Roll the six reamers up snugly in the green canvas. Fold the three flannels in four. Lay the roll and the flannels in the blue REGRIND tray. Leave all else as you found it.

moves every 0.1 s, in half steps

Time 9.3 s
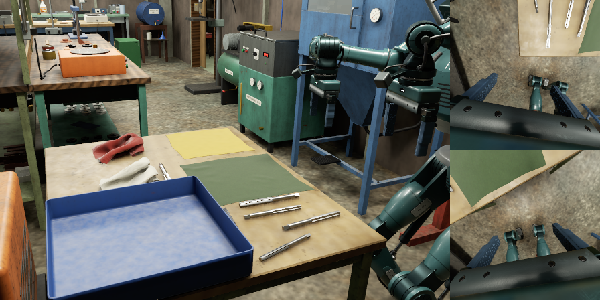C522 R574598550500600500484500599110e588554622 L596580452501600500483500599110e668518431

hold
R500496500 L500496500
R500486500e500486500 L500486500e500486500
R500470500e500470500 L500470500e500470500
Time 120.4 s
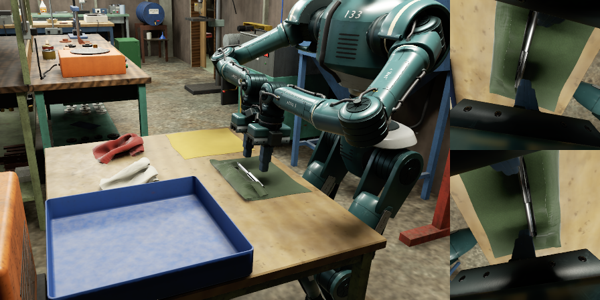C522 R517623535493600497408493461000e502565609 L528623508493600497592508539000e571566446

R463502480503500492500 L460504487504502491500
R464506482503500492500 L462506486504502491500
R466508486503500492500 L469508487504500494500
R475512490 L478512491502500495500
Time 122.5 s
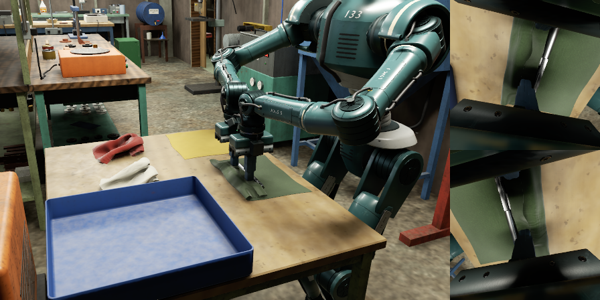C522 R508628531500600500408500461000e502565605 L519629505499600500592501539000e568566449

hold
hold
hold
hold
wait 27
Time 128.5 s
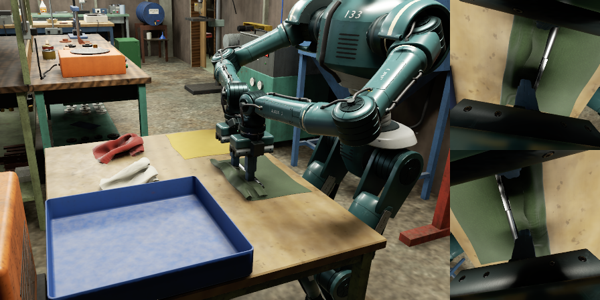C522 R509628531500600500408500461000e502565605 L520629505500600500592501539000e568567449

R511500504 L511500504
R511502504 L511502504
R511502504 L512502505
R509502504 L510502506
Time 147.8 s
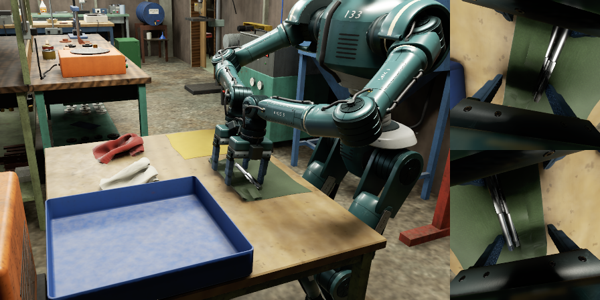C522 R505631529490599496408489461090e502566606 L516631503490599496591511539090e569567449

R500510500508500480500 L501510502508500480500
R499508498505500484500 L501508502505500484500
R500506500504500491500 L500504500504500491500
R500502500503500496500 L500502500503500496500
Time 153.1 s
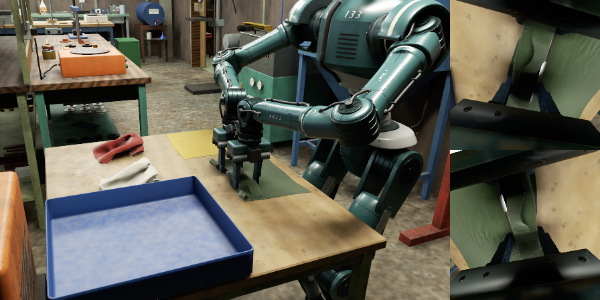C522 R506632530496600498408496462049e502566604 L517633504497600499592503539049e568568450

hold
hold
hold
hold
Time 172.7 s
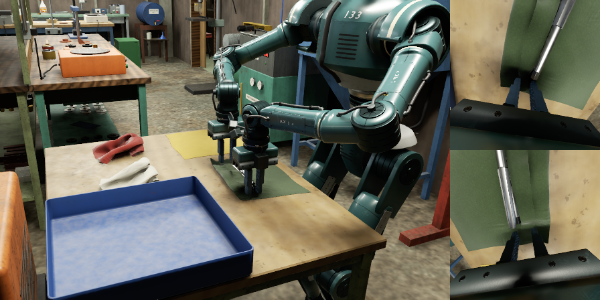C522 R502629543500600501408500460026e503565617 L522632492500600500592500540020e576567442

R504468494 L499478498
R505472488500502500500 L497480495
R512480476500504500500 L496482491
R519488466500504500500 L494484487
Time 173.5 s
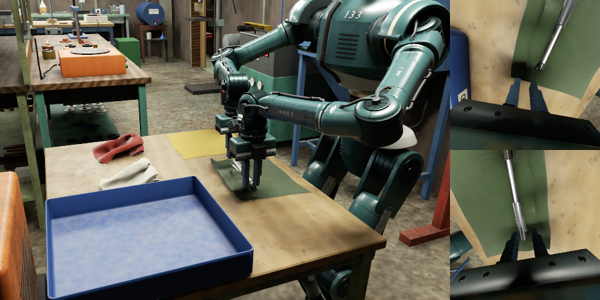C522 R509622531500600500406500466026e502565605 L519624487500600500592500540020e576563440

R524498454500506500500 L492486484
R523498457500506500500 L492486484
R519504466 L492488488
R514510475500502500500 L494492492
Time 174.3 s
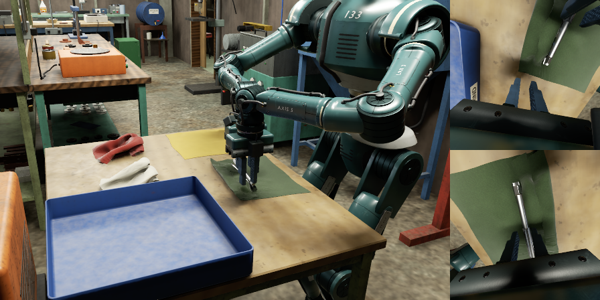C522 R515624520500600501404500470026e504568593 L517620483500600500592500540020e576561439

R500502500
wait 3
R500502500
R500504500
R500506500
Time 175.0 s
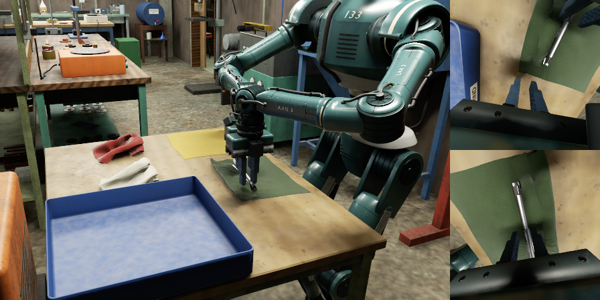C522 R515625520500600501405500470026e504569593 L517620483500600500592500540020e576561439

R499508498
R499512498
R500512500
R500510500
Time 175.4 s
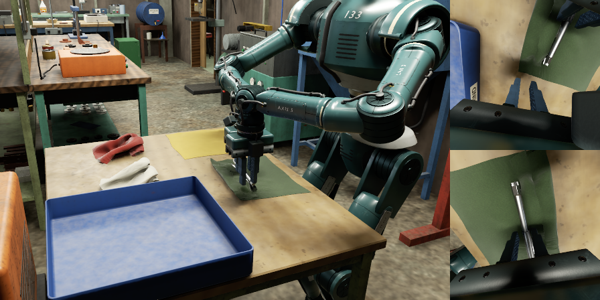C522 R515627520500600501405500470026e505570593 L517620484500600500592500540020e576561439

R497508499
hold
R500502500
hold
hold
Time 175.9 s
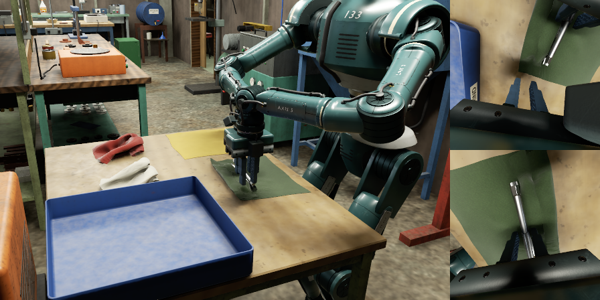C522 R515629520500600501405500470026e505570593 L517620484500600500592500540020e576561439

hold
R500500500500500500474
hold
hold
hold
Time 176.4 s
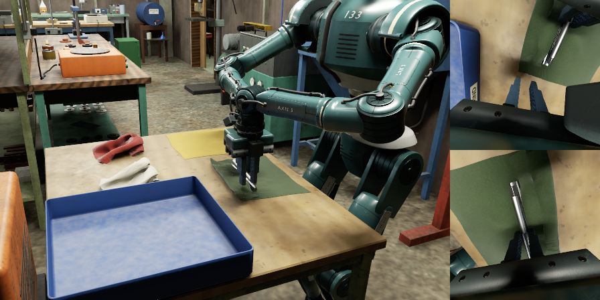C522 R515629520500600501405500470015e505570593 L517620484500600500592500540020e576561439

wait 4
R500498500
R500496500
R500492500
R501486502
R505484502
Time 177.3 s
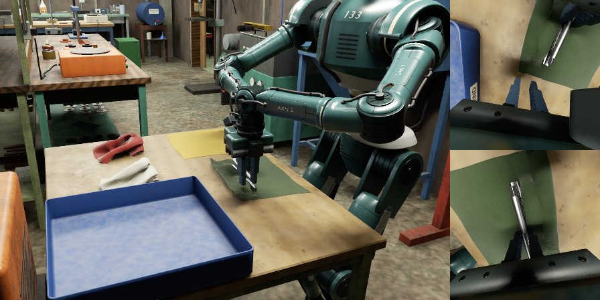C522 R515627520500600501405500470015e505569593 L517620483500600500592500540020e576561439

R509484504500498500500
R515490508499494498500e495492507
R521496512499492498500
R521502512500494500500
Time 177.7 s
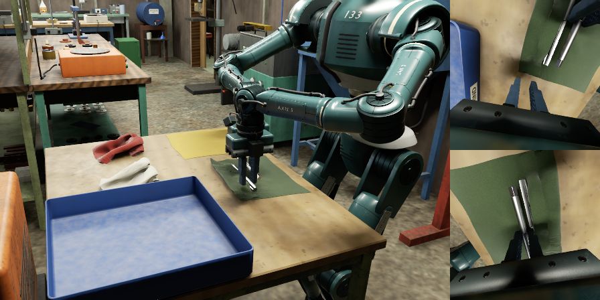C522 R518625522501600500406501467015e504568595 L517620484500600500592500540020e576561439

R520506508500494500500
R513510504
R506510504500498500500
R504508503
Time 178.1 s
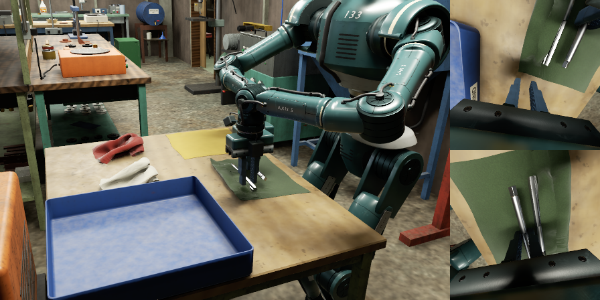C522 R521627523501600500407501464015e504570596 L517620483500600500592500540020e576561439

hold
R500502500
hold
hold
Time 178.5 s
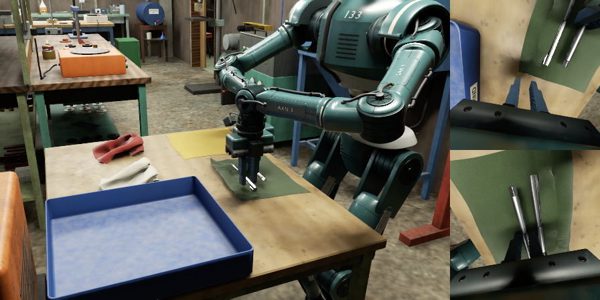C522 R521628523500600500407500464015e505570596 L517620484500600500592500540020e576561439

R500498500
hold
R500500500
R499504498498500501500
R499508498
R498510501
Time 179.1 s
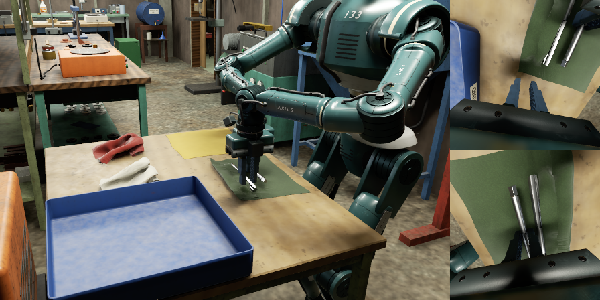C522 R521629523500600499407500464015e505570596 L517620484500600500592500540020e576561439

R498510501
R500510500
R502508499
R500506500
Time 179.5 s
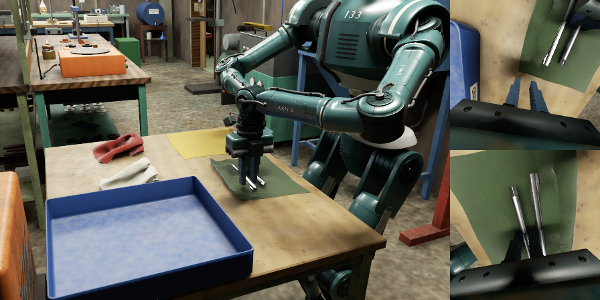C522 R521631523500600500407500464015e505571596 L517620483500600500592500540020e576561439

R500504500
R500504500
hold
hold
hold
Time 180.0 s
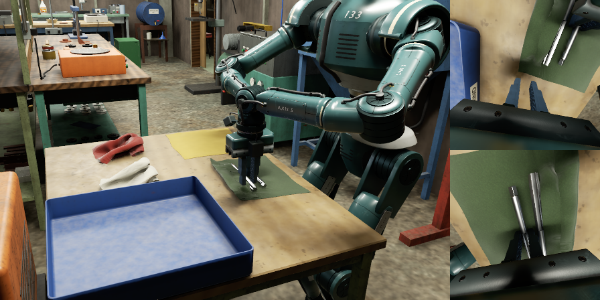C522 R521632523500600500407500464015e506572596 L517620483500600500592500540020e576561439

R500500500500500500510
R500500500500500500505
hold
hold
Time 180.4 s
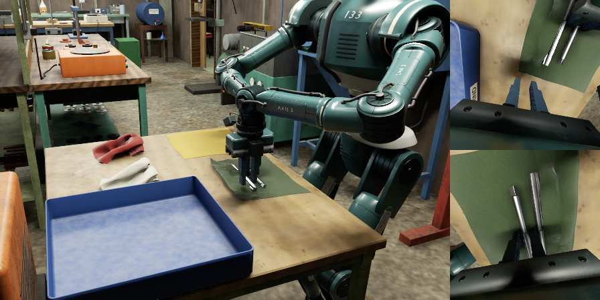C522 R521632523500600500407500464020e506572596 L517620484500600500592500540020e576561439

hold
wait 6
R500496500
R500490500
R497482499
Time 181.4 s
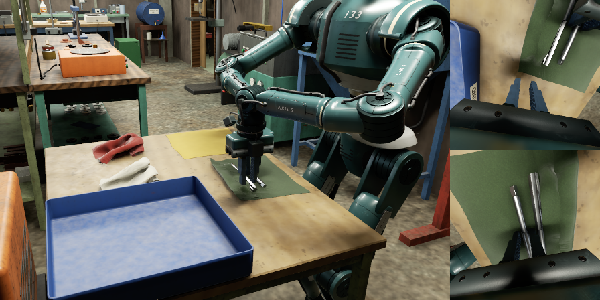C522 R521631523500600500407500464020e505571596 L517620484500600500592500540020e576561439

R494476501
R488474504500498500500
R475476508
R461478511
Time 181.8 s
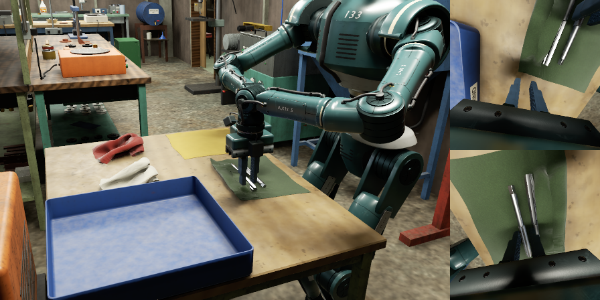C522 R519626523500600500407500463020e504569597 L517620484500600500592500540020e576561439

R451482514502498499500
R445484516
R442484518500498500500
R443486515498496501500
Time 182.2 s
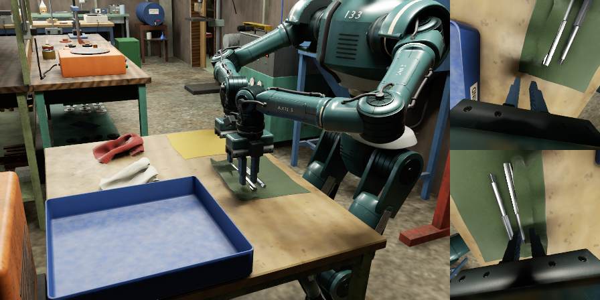C522 R506622527500600500407500462020e502565601 L517620483500600500592500540020e576561439

R451488514
R459490512
R475492508
R488496504
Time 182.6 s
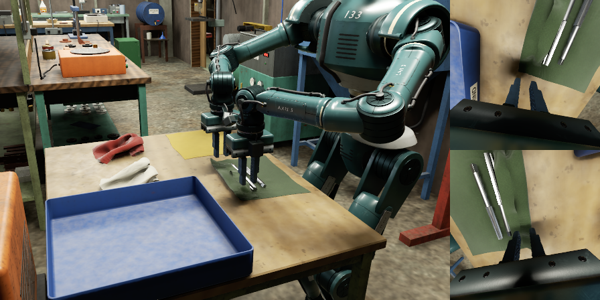C522 R498620529500600499408500461020e500562604 L517620484500600500592500540020e576561439

R496498502
hold
R500500500
hold
R500500500502498499522 L500500500500502500522
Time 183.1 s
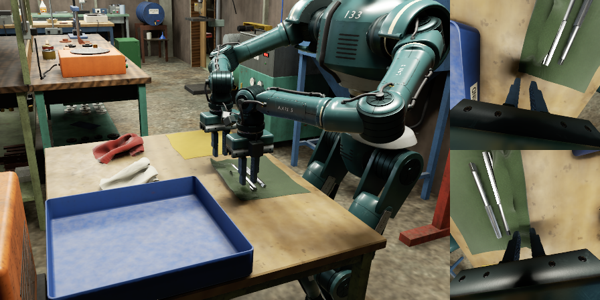C522 R497619529500600500408500461020e500562604 L517620484500600500592500540020e576561439

R503500501 L503500501
R507500505500496500500 L506500504500504500500
R518502513500490500500 L521500510500510500500
R530502523500482500500 L532500515500518500500
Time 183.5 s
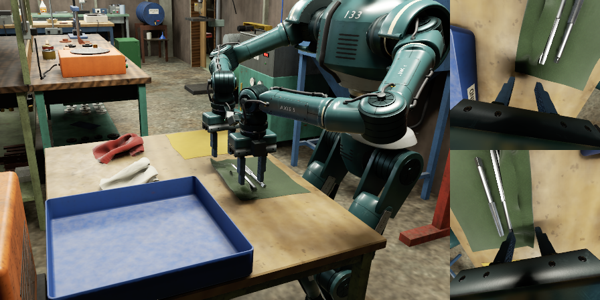C522 R500620531500600500410500455042e500562605 L520620485500600500594500534042e577561438

R540502531500474500500 L546500520500526500500
R549502536500470500500 L552502523500530500500
R554504540500468500500e502494535 L557502525498532501500
R552504541502468499500 L557502525500534500500
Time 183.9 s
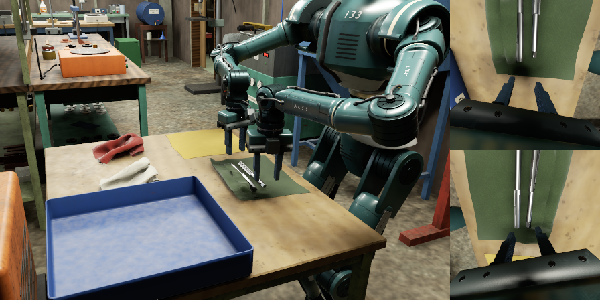C522 R510620539499600500423499437042e501562612 L531621490500600499599501513042e581562436

R551506539501468497500 L557504525500534500500
R553508538501468497500 L555508524500532500500
R550512537500468500500 L553512525500532500500
R547516535500468500500 L550516524500532500500
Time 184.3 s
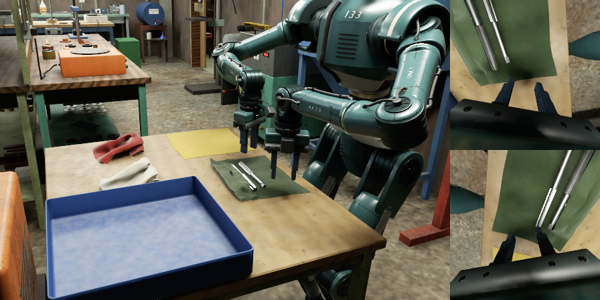C522 R521622548499600500440500420042e502562619 L543623496499600500599501488042e585562435

R547520535501468497500 L548520525499532498500
R545520536502468499500 L545522522499532498500
R539516529500472500500 L539520521500528500500
R532514524500478500500 L534516514500522500500
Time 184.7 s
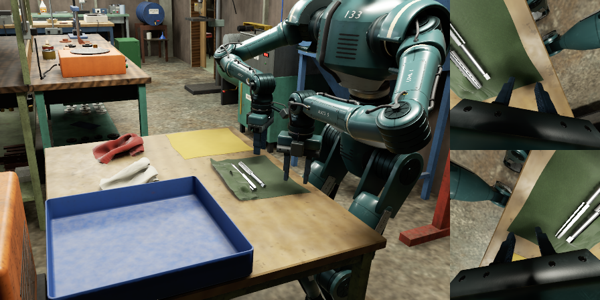C522 R529626554500600501457500410042e504563623 L551626500500600500595500469042e586565435

R521510514500486500500 L522510509500514500500
R510504506 L509506504500508500500
R504502503500498500500
hold
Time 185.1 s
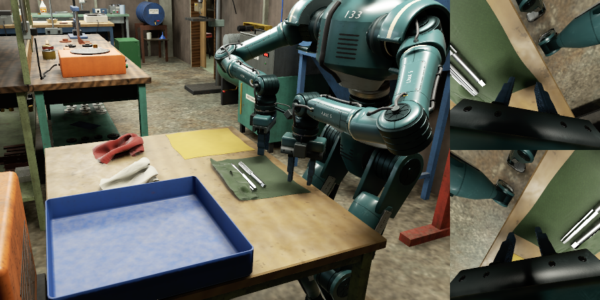C522 R532627556499600500463500407042e504564624 L554628501500600500592500462042e587566435

hold
hold
R497502499 L500502500
R497506499 L500508500
R499516498499500498500 L501516502502498499500
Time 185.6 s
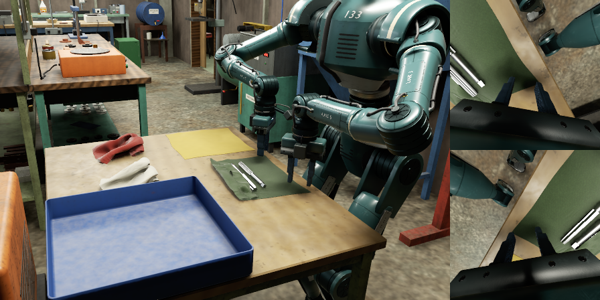C522 R532628556500600500463500407042e505564624 L554629501500600500593500462042e587566435

R498522496 L501520502
R498518496 L502518499
R499510498 L502510499
L500504500
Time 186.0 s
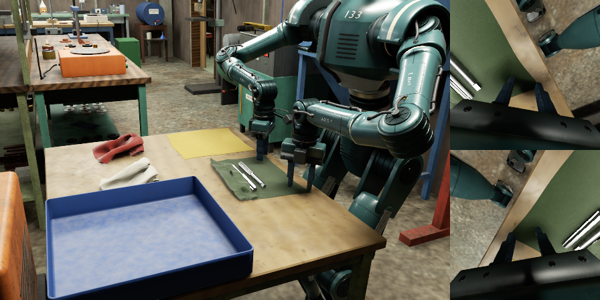C522 R531631555500600500463500407042e505566624 L554632501500600500593500463042e588567435

hold
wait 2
R500502500 L500502500
R500504500 L500504500
R500506500 L500504500
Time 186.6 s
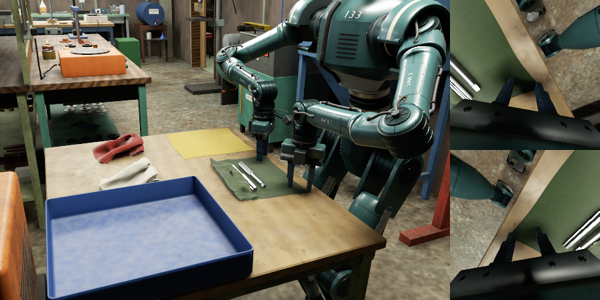C522 R531632555500600500463500407042e505566624 L554633501500600500593500463042e588567436

R500506500 L500504500
R500506500 L500506500
R500506500 L500506500
R500506500 L500506500
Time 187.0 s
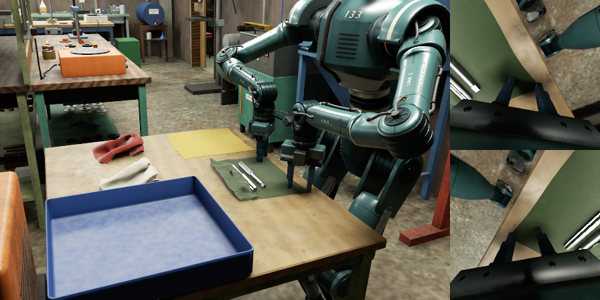C522 R531633555500600500463500407041e505566624 L554633501500600500593500463042e588568436

L500508500
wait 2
R500506500502500499497 L500506500500500500497
hold
L500504500
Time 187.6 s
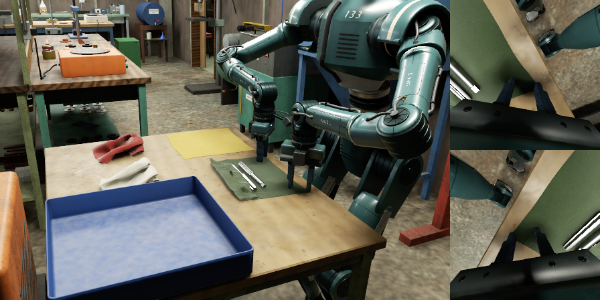C522 R531633555500600500463500407039e505566624 L554633501501600500593499463040e588568436

R501506502501502497497 L500504500501498502497
R501504502
R501504502502500499497 L500504500500500500497
R501506502
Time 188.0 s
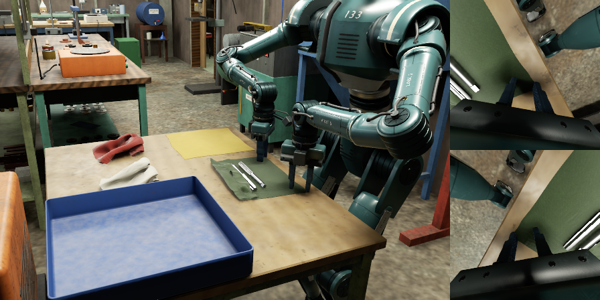C522 R531633555500600500463500407033e505566624 L555633501500600500593500463034e588568436

R501506502500500500497 L497506499500500500497
hold
R502506504502500499497 L499504498501500502497
hold
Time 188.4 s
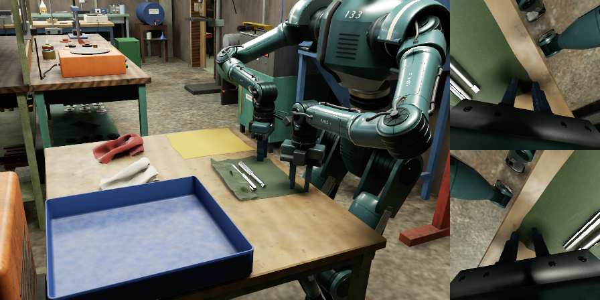C522 R531633555500600500463500407028e506566624 L554633501500600500593500463029e588568436

R501506502502500499497 L500506500500500500497
hold
R501506502502500499497 L500506500500500500497
L500504500
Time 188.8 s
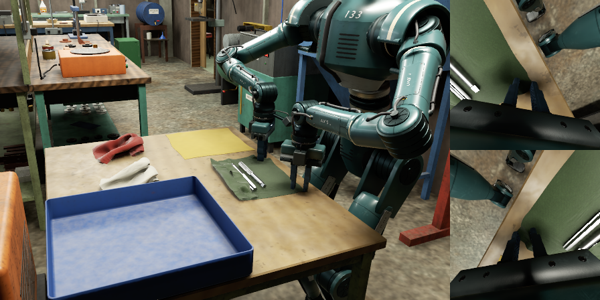C522 R531633555500600500463500407023e505566624 L554633501500600500593500463023e588568436

R502506504501500497497 L500504500500500500497
hold
R502504504502500499497 L499506498500498500497
R502506504
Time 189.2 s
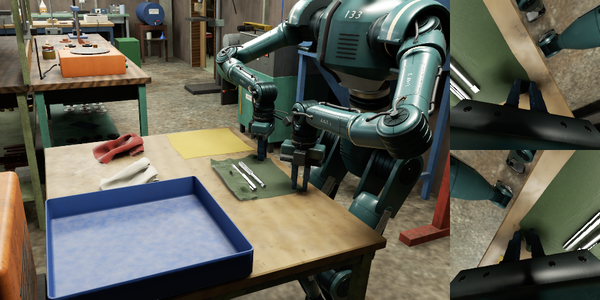C522 R531633555500600500463500407018e506566624 L554633501500600500593500463018e588568436

R501506502500500500497 L499506498500500500497
hold
R501506502502500499497 L500504500500500500497
hold
